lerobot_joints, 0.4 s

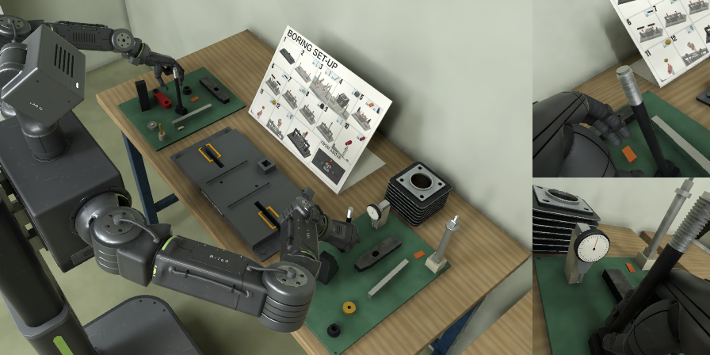R joints 83 60 -110 106 26 -64 128, 567 -316 46, 32 15 -94, 66 -75 10, 4, tips 13 30 105, 20 46 106, 5 48 105, -8 34 52, -18 33 48. L joints 105 83 -126 95 123 -27 -16, 507 400 94, 4 -36 -93, -98 15 -10, 32, tips 13 -17 105, 20 -61 106, 5 -62 105, -8 -34 56, -18 -33 50. Torso joints 704. Base. Camera -51 -797 1162, 40 52 -76, 79 -61 0
{"right_j1.pos": 82.6, "right_j2.pos": 59.7, "right_j3.pos": -110.2, "right_j4.pos": 106.4, "right_j5.pos": 26.1, "right_j6.pos": -64.3, "right_j7.pos": 127.5, "right_grip.pos": 5, "right_thumb_x.pos": 12.8, "right_thumb_y.pos": 30.2, "right_thumb_z.pos": 104.7, "right_index_x.pos": 20.1, "right_index_y.pos": 46.2, "right_index_z.pos": 105.7, "right_middle_x.pos": 4.6, "right_middle_y.pos": 47.5, "right_middle_z.pos": 105.5, "right_ring_x.pos": -8.3, "right_ring_y.pos": 33.6, "right_ring_z.pos": 52.3, "right_little_x.pos": -17.8, "right_little_y.pos": 33.1, "right_little_z.pos": 47.5, "left_j1.pos": 104.7, "left_j2.pos": 83.0, "left_j3.pos": -126.4, "left_j4.pos": 94.7, "left_j5.pos": 123.4, "left_j6.pos": -26.7, "left_j7.pos": -16.3, "left_grip.pos": 40, "left_thumb_x.pos": 12.8, "left_thumb_y.pos": -16.6, "left_thumb_z.pos": 104.6, "left_index_x.pos": 19.6, "left_index_y.pos": -61.3, "left_index_z.pos": 105.5, "left_middle_x.pos": 5.4, "left_middle_y.pos": -61.5, "left_middle_z.pos": 105.3, "left_ring_x.pos": -8.4, "left_ring_y.pos": -33.6, "left_ring_z.pos": 55.9, "left_little_x.pos": -17.9, "left_little_y.pos": -33.2, "left_little_z.pos": 49.8, "t1.pos": 704.3, "forward.pos": 0.0, "left.pos": 0.0, "turn_left.pos": 0.0}

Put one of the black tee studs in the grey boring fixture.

{"right_j1.pos": 85.7, "right_j2.pos": 61.6, "right_j3.pos": -108.7, "right_j4.pos": 109.3, "right_j5.pos": 29.6, "right_j6.pos": -66.6, "right_j7.pos": 124.2, "right_grip.pos": 0, "right_thumb_x.pos": 13.7, "right_thumb_y.pos": 42.2, "right_thumb_z.pos": 100.7, "right_index_x.pos": 19.1, "right_index_y.pos": 40.2, "right_index_z.pos": 103.7, "right_middle_x.pos": 4.6, "right_middle_y.pos": 41.5, "right_middle_z.pos": 102.5, "right_ring_x.pos": -8.2, "right_ring_y.pos": 33.5, "right_ring_z.pos": 49.2, "right_little_x.pos": -17.3, "right_little_y.pos": 33.1, "right_little_z.pos": 44.4, "left_j1.pos": 104.3, "left_j2.pos": 82.8, "left_j3.pos": -126.5, "left_j4.pos": 94.5, "left_j5.pos": 123.8, "left_j6.pos": -26.4, "left_j7.pos": -16.7, "left_grip.pos": 40, "left_thumb_x.pos": 12.8, "left_thumb_y.pos": -16.6, "left_thumb_z.pos": 104.6, "left_index_x.pos": 19.6, "left_index_y.pos": -61.4, "left_index_z.pos": 105.6, "left_middle_x.pos": 5.4, "left_middle_y.pos": -61.7, "left_middle_z.pos": 105.3, "left_ring_x.pos": -8.3, "left_ring_y.pos": -33.7, "left_ring_z.pos": 56.4, "left_little_x.pos": -17.7, "left_little_y.pos": -33.2, "left_little_z.pos": 49.8, "t1.pos": 706.3, "forward.pos": 0.0, "left.pos": 0.1, "turn_left.pos": 0.0}
